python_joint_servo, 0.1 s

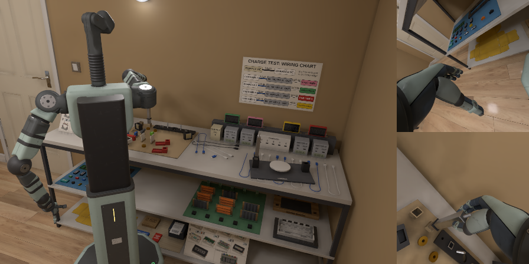R joints 100 -11 -53 53 -28 -18 67, 692 -337 960, 0 0 -100, 79 -61 0, 15, tips 13 26 104, 19 54 105, 5 54 105, -8 34 51. L joints 154 146 -44 65 -26 -1 -131, 168 303 527, 1 -2 -100, -100 0 -1, 81, tips 13 10 103, 18 -89 104, 3 -90 105, -11 -90 102. Torso joints 782. Base. Camera -1272 19 1620, 86 -33 -40, -34 -94 3
right.servo_j([1.748, -0.197, -0.932, 0.930, -0.483, -0.321, 1.172])
right.gripper.move(0.015)
right.move_thumb(0.013, 0.026, 0.104)
right.move_index(0.019, 0.054, 0.105)
right.move_middle(0.005, 0.054, 0.105)
right.move_ring(-0.008, 0.034, 0.051)
left.servo_j([2.692, 2.549, -0.773, 1.133, -0.453, -0.022, -2.283])
left.gripper.move(0.081)
left.move_thumb(0.013, 0.010, 0.103)
left.move_index(0.018, -0.089, 0.104)
left.move_middle(0.003, -0.090, 0.105)
left.move_ring(-0.011, -0.090, 0.102)
torso.move(0.782)
base.move(0.000, 0.000, 0.000)

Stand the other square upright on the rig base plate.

right.servo_j([1.754, -0.199, -0.932, 0.934, -0.486, -0.323, 1.171])
right.gripper.move(0.000)
right.move_thumb(0.014, 0.040, 0.100)
right.move_index(0.019, 0.048, 0.103)
right.move_middle(0.005, 0.047, 0.102)
right.move_ring(-0.008, 0.034, 0.049)
